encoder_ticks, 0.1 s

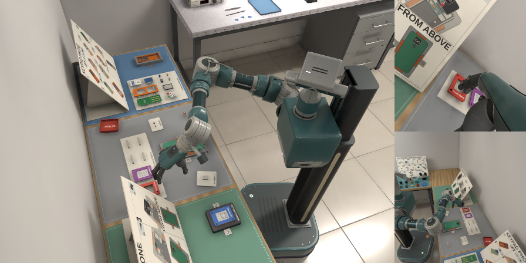R joints 102 14 -88 99 -112 78 -110, 528 135 81, -1 1 -100, 95 32 0, 85, tips 15 -4 125, 24 97 126, 7 97 125, -10 40 66, -21 39 60. Torso joints 450. Base. Camera 463 798 1094, -2 -65 -76, -100 3 1
3204,2210,1043,3177,771,2938,795,85,15,-4,125,24,97,126,7,97,125,-10,40,66,-21,39,60,450,0,0,2048

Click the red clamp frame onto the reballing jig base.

3178,2168,1028,3027,760,2880,706,82,15,-3,125,24,96,126,7,96,125,-9,40,66,-20,39,60,450,0,0,2048
